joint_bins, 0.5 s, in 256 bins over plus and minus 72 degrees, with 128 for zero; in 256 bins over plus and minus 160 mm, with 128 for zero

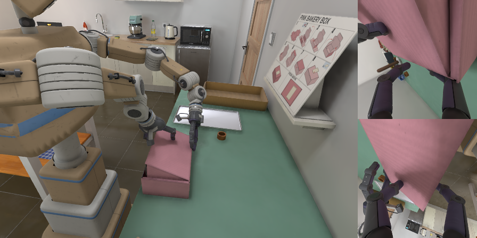R joints 103 4 -115 101 -39 -11 0, 400 43 112, 26 45 -86, -95 -2 -30, 63, tips 0 -39 146, 0 41 147. L joints 80 17 -107 50 -28 43 43, 519 54 83, 1 -79 -62, 18 61 -77, 30, tips 0 23 146, 0 -23 147. Torso joints 561. Base. Camera 523 -550 573, -9 85 -52, 99 12 2

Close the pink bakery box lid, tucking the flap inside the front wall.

125 128 130 117 126 148 128 136 128 121 129 128 137 129 128 128 128 128 128 128 128 58 128 128 128 128 128 128 128 128 128 128
